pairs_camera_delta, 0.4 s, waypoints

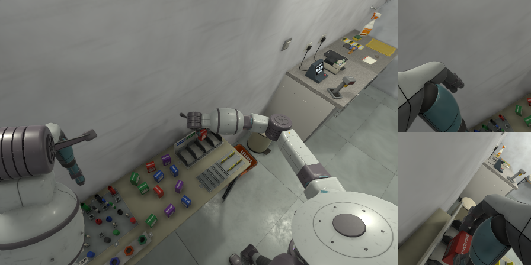R 25 -10 1292, -7 58 81, 69 -56 46, 46, tips 21 24 153, 33 91 155, 9 91 154. L -355 74 543, -8 58 81, 63 66 -41, 119, tips 21 14 152, 30 -130 154, 6 -130 154. Base. Camera 1197, 8 -59 -81

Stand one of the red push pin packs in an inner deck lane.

R: position x=+9 y=+7 z=+33 rotation rx=-0.3 ry=+3.5 rz=+4.0 grip=-15 thumb thumb_x=+1 thumb_y=+11 thumb_z=-2 index index_x=-1 index_y=-6 index_z=-1 middle middle_x=+0 middle_y=-5 middle_z=-1 | L: position x=-1 y=+1 z=+1 rotation rx=-0.1 ry=+0.0 rz=+0.0 | base forward=+0 left=+0 turn_left=+0.0
